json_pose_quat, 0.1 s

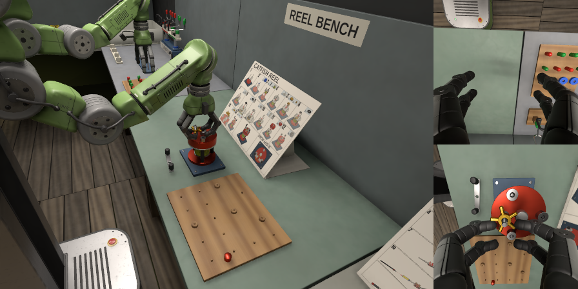R 498 -110 129, 0 0 -100, 100 1 0, 26, tips 19 -21 131, 18 21 131, -18 20 131, -18 -20 131. L 446 401 203, 0 0 -100, -1 100 0, 108, tips 18 62 147, 18 -62 146, -18 -62 147, -18 62 147. Base. Camera 229 -758 588, 38 73 -57, 90 -43 6
{"right": {"position": [0.498, -0.110, 0.129], "rotation": [0.001, -0.703, -0.711, 0.000], "gripper": 0.026, "thumb": [0.019, -0.021, 0.131], "index": [0.018, 0.021, 0.131], "middle": [-0.018, 0.020, 0.131], "ring": [-0.018, -0.020, 0.131]}, "left": {"position": [0.446, 0.401, 0.203], "rotation": [0.000, 0.004, -1.000, 0.001], "gripper": 0.108, "thumb": [0.018, 0.062, 0.147], "index": [0.018, -0.062, 0.146], "middle": [-0.018, -0.062, 0.147], "ring": [-0.018, 0.062, 0.147]}, "base": [0.000, 0.000, 0.000]}

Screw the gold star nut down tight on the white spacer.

{"right": {"position": [0.491, -0.109, 0.130], "rotation": [0.001, -0.785, -0.620, 0.000], "gripper": 0.012, "thumb": [0.019, -0.020, 0.131], "index": [0.018, 0.017, 0.129], "middle": [-0.018, 0.020, 0.130]}, "left": {"thumb": [0.019, 0.063, 0.146], "index": [0.018, -0.062, 0.147]}}
